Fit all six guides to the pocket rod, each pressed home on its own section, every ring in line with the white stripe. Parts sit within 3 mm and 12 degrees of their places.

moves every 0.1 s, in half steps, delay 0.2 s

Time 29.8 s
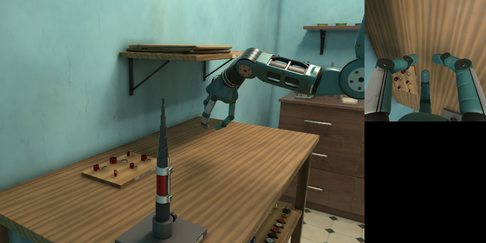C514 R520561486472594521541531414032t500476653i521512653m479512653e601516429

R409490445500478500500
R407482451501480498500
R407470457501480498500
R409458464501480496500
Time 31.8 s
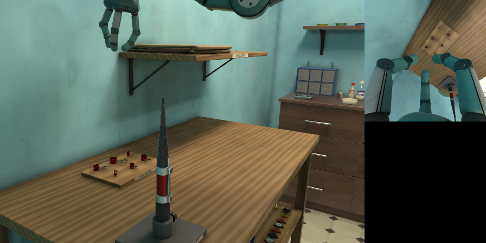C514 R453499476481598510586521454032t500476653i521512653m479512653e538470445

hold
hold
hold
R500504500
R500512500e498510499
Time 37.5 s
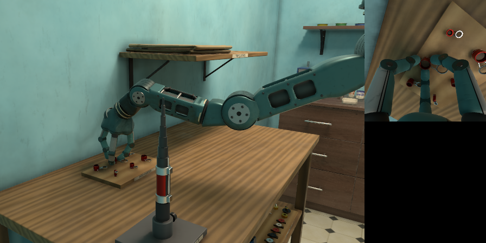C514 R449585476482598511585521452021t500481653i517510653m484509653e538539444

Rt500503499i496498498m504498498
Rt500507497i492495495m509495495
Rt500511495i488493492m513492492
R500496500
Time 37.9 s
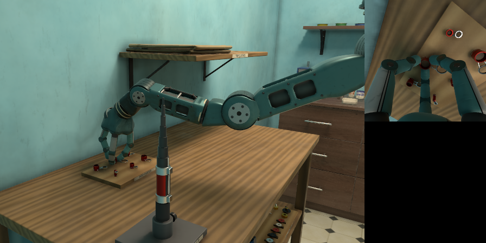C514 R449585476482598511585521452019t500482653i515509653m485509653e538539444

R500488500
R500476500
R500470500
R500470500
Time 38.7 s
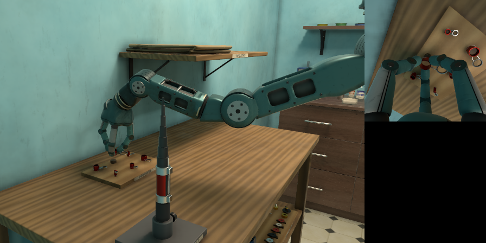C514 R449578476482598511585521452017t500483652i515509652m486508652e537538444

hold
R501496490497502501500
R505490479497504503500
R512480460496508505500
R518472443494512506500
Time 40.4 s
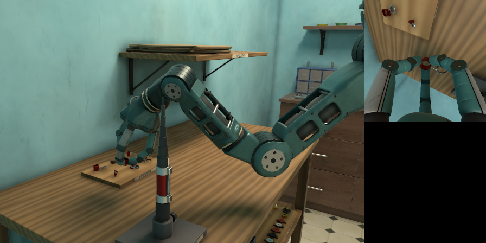C514 R466569430462592502561527425017t500483652i515509652m486508652e551561420

hold
hold
R499498502
R499490502e500490500
R500478500e500478500
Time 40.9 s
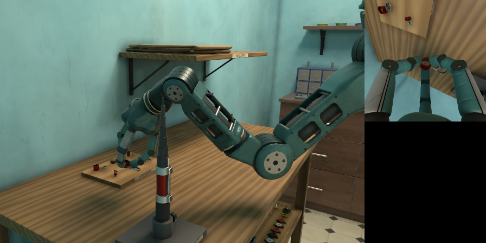C514 R466569430462593501561526425017t500483652i515509652m486508652e551561420

R500466500e501468498
R500458500e501462498
R500450500e496456499
R500450500e496456499
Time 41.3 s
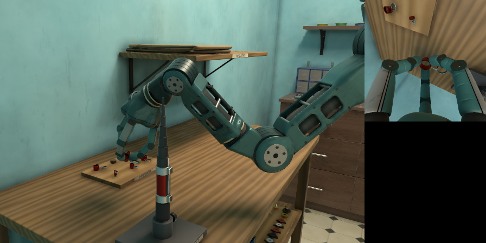C514 R466562430462592501561526425017t500483652i515509652m486508652e550555420

R500456500e498458499
R500460500e501460498
R500462500e503462499
R500460500e503460499
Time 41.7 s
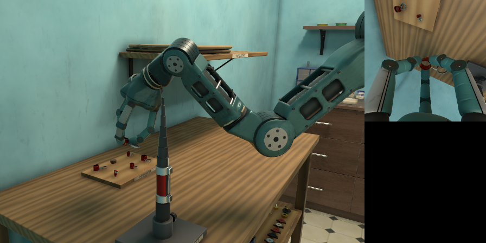C514 R466552430462593501561526425017t500483652i515509652m486508652e550545419

R502458501e501458498
R502458501e503460499
R500458500e500460500
R500462500e500460500
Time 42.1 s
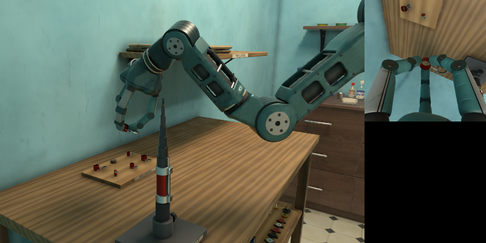C514 R467544430462593501561526425017t500483652i515509652m486508652e550537419

R500460500e501460498
R500462500e503460499
R500458500e500458500
R500460500e500458500
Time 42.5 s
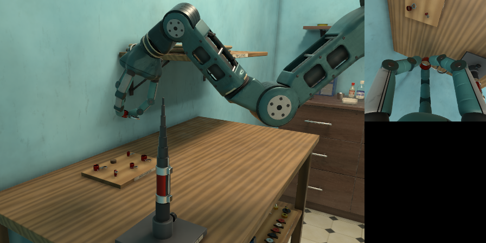C514 R466535430462593501561526425017t500483652i515509652m486508652e550528419

R500458500e500460500
R500460500e500460500
R500460500e500460500
R500460500e503460499
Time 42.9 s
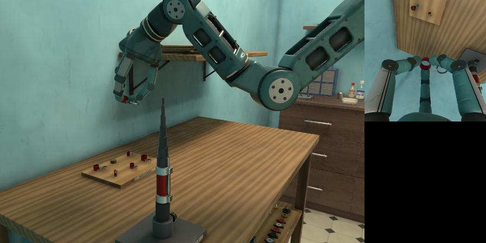C514 R466526430462593501561526425017t500483652i515509652m486508652e550519419

R500466500e504462499
R500478500e506472500
R500490500i489493494m512492493e504486499
hold
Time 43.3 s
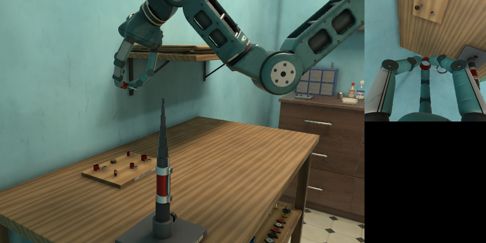C514 R466519429462593501561526425017t500483652i515509652m486508652e551511419

hold
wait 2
R507496492
R514494479501500496500
R523490459503500492500
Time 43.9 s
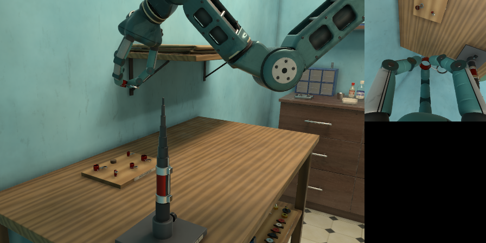C514 R466519429462593501561526425017t500483652i515509652m486508652e551511419

R531486441503500491500m512492493
R540484427504500489500m512492493
R548482417505500487500m512491493
R552480412505500487500
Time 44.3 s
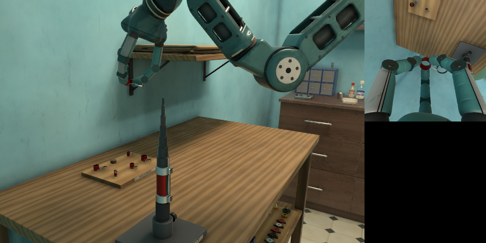C514 R472517420467594503562524425017t500483652i515509652m486508652e551510412

R550480411505502485500m512491493
R548486411506502483500m512491493
R543490411506502483500m512491493
R533498418505502485500m512491493
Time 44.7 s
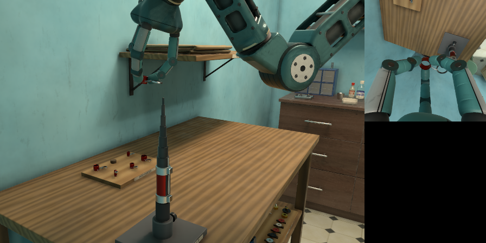C514 R483513401476597507563521426017t500483652i515509652m486508652e552507399

R520502429506502487500m512491493
R512504447m512491493
R505504466502500494500m512491493
R501502484m512491493
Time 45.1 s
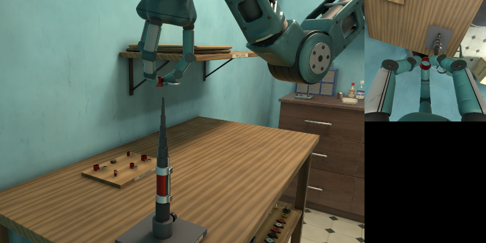C514 R489513385486598512564518426017t500483652i515509652m486508652e553502389

Rm512491493
Rm512491493
Rm512491493
R501502503m512491493
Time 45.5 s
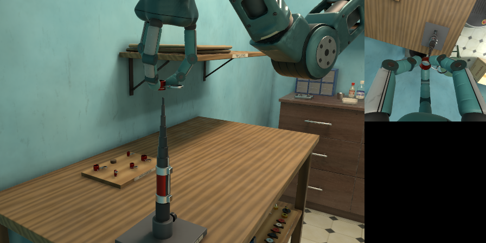C514 R490513382488598512565517426017t500483652i515509652m486508652e552501388

R506508506498498499500m512491493
R511516510498496499500m512491493
R508528507498496499500m512491493
R503540503m512491493
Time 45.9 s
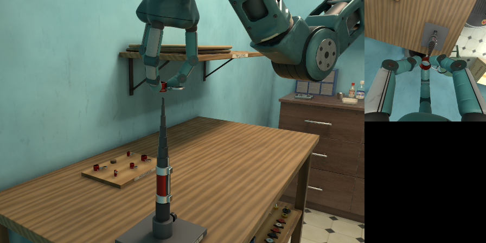C514 R491515383488599511566516426017t500483652i515509652m486508652e553503389

R502554501m512491493
R500564500m512491493
R500568500m512491493
R500564500m512491493
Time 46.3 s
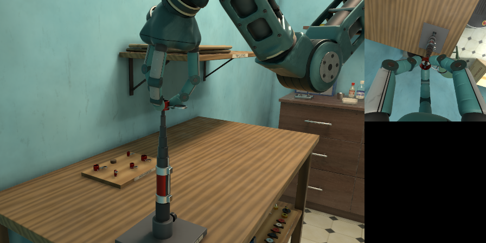C514 R492526383488599511566516427017t500483652i515509652m486508652e557509392

R502550501m512491493
R500534500m512491493
R500516500m512491493
Rm512491493
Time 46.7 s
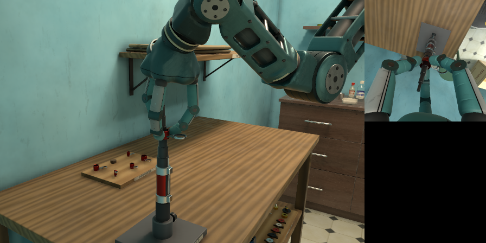C514 R492537383488599511567516427017t500483652i515509652m486508652e561513394

Rm512491493
Rm512491493
R500500500m512491493
R500506500m512491493
R500510500501498498500m512491493
R500514500m512491493
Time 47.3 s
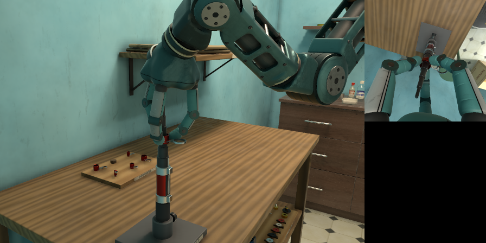C514 R492538383488599511566516427017t500483652i515509652m486508652e561513394

R498514499m512491493
R500510500m512491493
Rm512491493
Rm512491493
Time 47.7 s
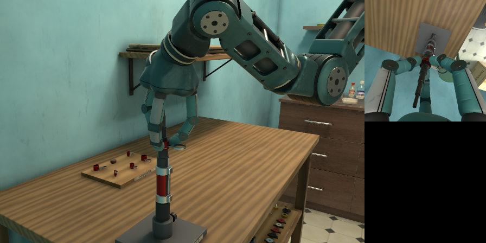C514 R492541383489599511567516428017t500483652i515509652m486508652e562514395

Rm512491493
R500500500t500513494i484490491m517488489
R500506500t500526485i469482477m532480474
R500512500t500538472i457475456m543474453
R500514500t500539469i455474452m544473449
R500514500m544473449
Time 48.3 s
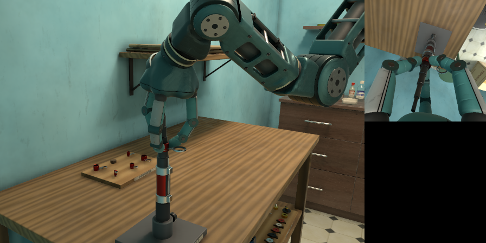C514 R492542383489599511567516428015t500484652i514508652m486508651e562514395

R500516500m544473450
R500520500m544473450
R500526500m544473450
R500534500
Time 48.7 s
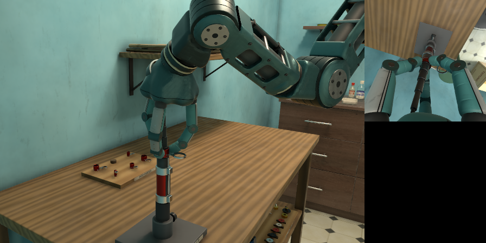C514 R492544383488599511567516428015t500485651i514508651m487508651e563515395

R500540500i456474452m544474452
R500544500
R500546500
hold
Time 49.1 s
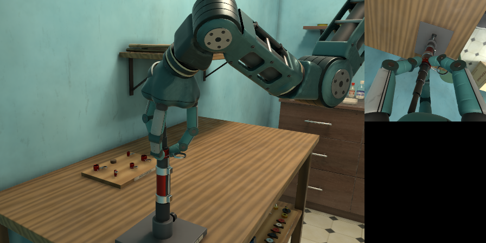C514 R492545383487599511567517428014t500484651i514508650m487508650e563515395

hold
R498528499
R498512499
R497502501
R500496500
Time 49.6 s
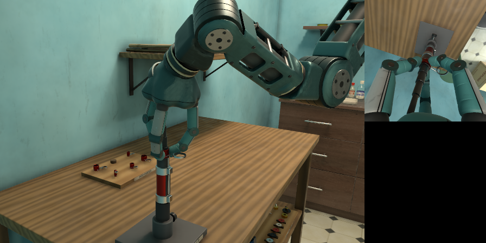C514 R492545383487599510567516428014t500484651i513508650m487508650e563515395

R500494500
hold
hold
R500496500t500522487i473484481m527484481
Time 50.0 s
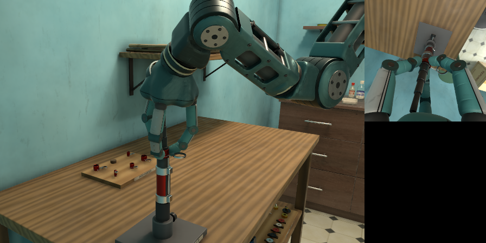C514 R492545383489599511567515428015t500484651i514508650m487508651e563515395

R500498500t500499500i499500500m501500500
Ri501500500m499500500
Rt500499500
R500496500t500499499i500500499m500500499
R500488500i500500499m500500499
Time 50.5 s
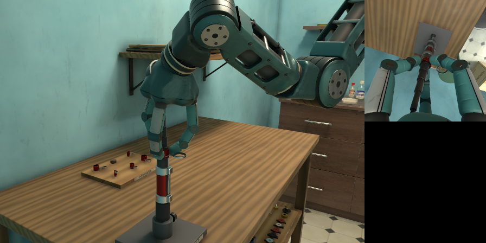C514 R492544383489599511567516428020t500482652i516509652m484509652e563515395

R500470500m500500499
R500454500
R500432500t500499500i501500500m498501500
R502418501t500498501i502501501m497502501
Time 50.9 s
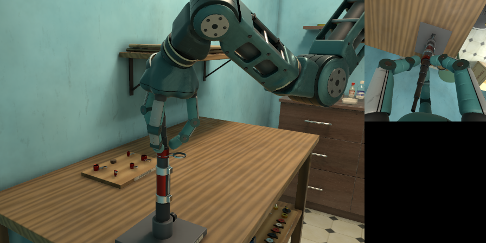C514 R491539383489599511567516428021t500481651i516509651m484509651e561513394

R500418500t500497501i503501501
R500428500t500498501i502501501m498501501
R497438508499500502500i502501501
R492448518499498504500t500499501
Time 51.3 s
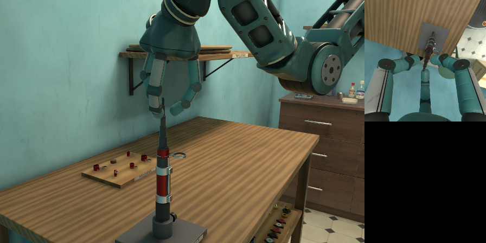C514 R492522383489599511567516428026t500478652i518511652m482511652e556507391

R481470538497496508500
R473496559496494511500
R471520579496494511500
R471534589496494511500
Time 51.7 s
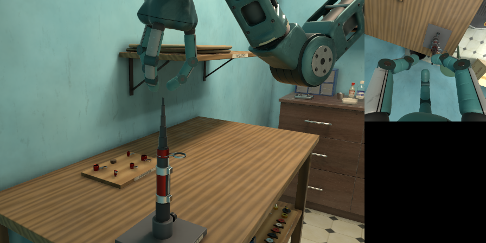C514 R488515390483598509568518429028t500477653i519511652m481511652e553506395

R474544595497494509500
R478550594497494508500
R481552593500494506500
R483554592502494505500
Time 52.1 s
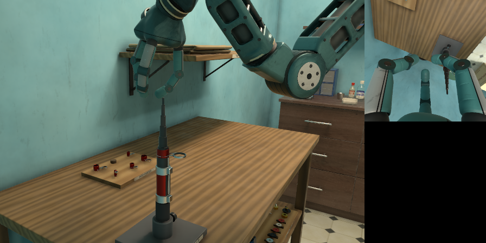C514 R482524409476597505570521432028t500477653i519511652m481511652e556514408

R486558590502494505500
R488560589503494503500
R490560590506494502500
R492560590
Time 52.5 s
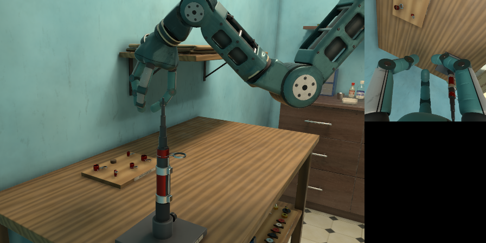C514 R479536429474596505573524435028t500477653i519511652m481511652e562520419

R493560588504496499500
R491558588505494498500
R491558588506494496500
R492560590506496496500
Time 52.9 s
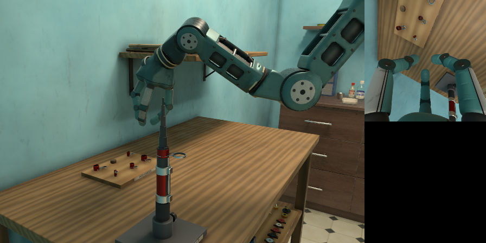C514 R477549448474596508575525439028t500477653i519511652m481511652e565523428

R494558591505496493500
R495556587505496493500
R496550579505496493500
R498544567505496493500
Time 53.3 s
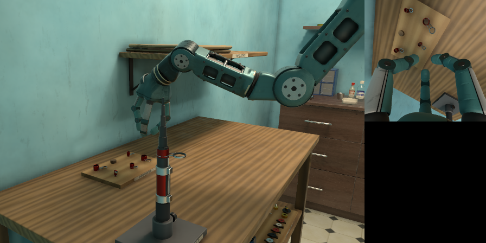C514 R475561467479597510578523442028t500477653i519511652m481511652e564521436

R498532548
R498520531503498499500
R499508515
hold
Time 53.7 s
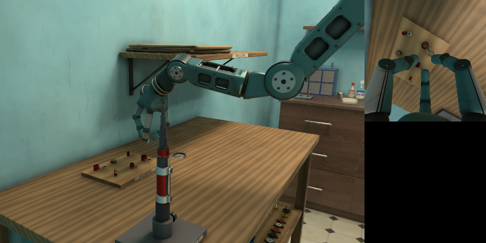C514 R475569478482598512581521445028t500477653i519511652m481511652e562519441

hold
R500500500
R499502502
R495512507
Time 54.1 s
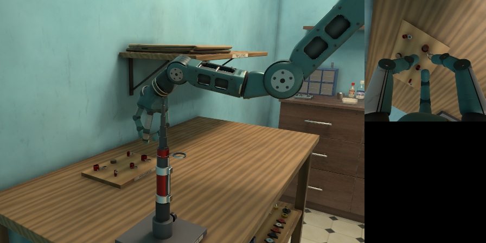C514 R475569479482598512581521445028t500477653i519511652m481511652e562519441

R490524509
R487540514500502500500
R483554518
R489552513
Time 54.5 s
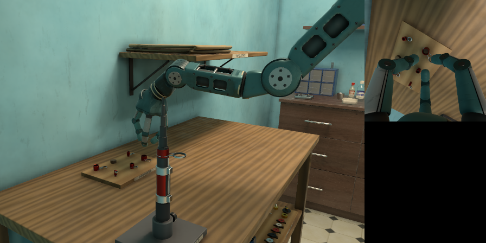C514 R473574481482598512580521444028t500477653i519511652m481511652e560517442

R497540503
R501530498
R501522498t500503500i498499500m501499501
R500514500t500506500i496498500m503498501
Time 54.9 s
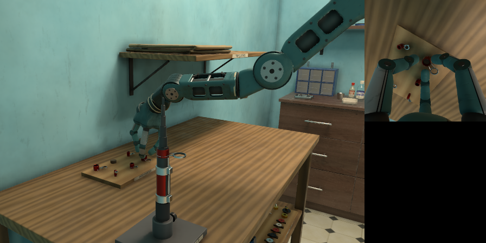C514 R472583482483598512580521444028t500477653i519511652m481511652e556513444

Rm504498500
Rt500506500i496498500m505497500
Rt500506500i496498500m505497500
Rt500503500i496498500m505497500
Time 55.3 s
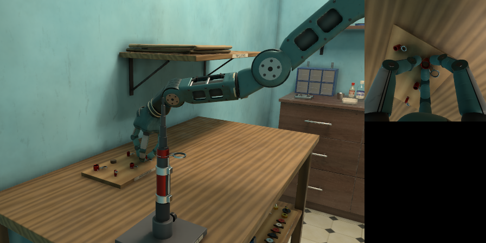C514 R472585482482598512580521444018t500484653i516509652m485509653e555512444

Rt500503498i496498498m504498497
Rt500507496i492495495m509495494
Rt500511494i488493492m513493492
R500494500i488493493
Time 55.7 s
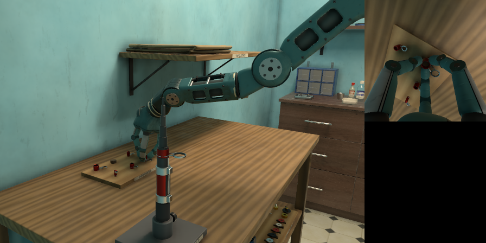C514 R472585482482598512580521444015t500485653i514508652m486508652e555512444

R500486500
R500478500
R502472501
R500472500
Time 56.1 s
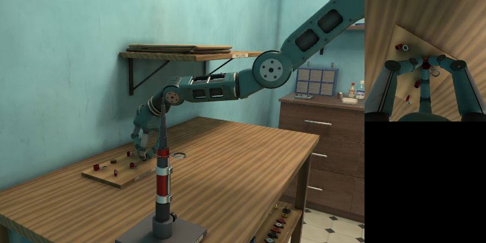C514 R472582482482598512580521444014t500486652i514508652m486508652e556513444

R500476500
R501486498
hold
R500500500
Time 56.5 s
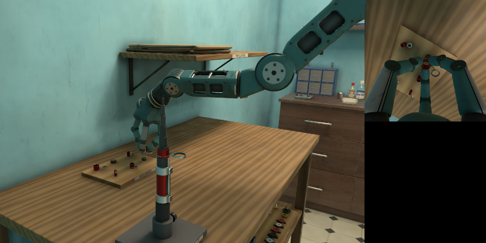C514 R472578482482598512580521444014t500486652i514508652m486508652e558515443

hold
R500498500
R501492492
R501484479499498502500
R502472463501496504500
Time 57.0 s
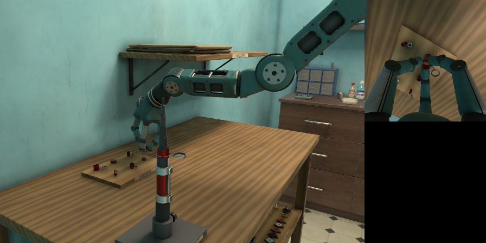C514 R472577481482598512580521444014t500486652i514508652m486508652e558515443

R503460448500494506500
R505448432500494506500
R508440422499492508500
R509438419497492508500
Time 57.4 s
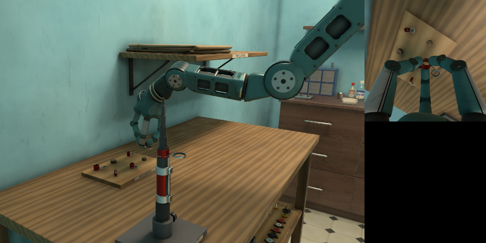C514 R472569471478597511581525447014t500486652i514508652m486508652e563520438

R511436419498492506500
R511434419497492503500
R511436419497492503500
R511436419497492503500
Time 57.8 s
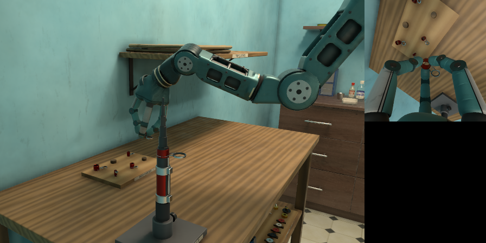C514 R475555454472596509583528452014t500486652i514508652m486508652e568524431

R513436420497492501500
R515436420498490499500
R515436420499490497500
R515436420497492497500
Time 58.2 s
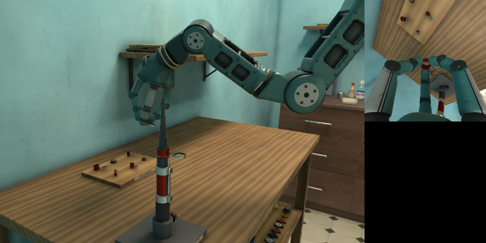C514 R477541436470595506585529457014t500486652i514508652m486508652e567524425

R515434420497492497500
R517436419498492493500
R518438417499492491500
R519444414499492491500
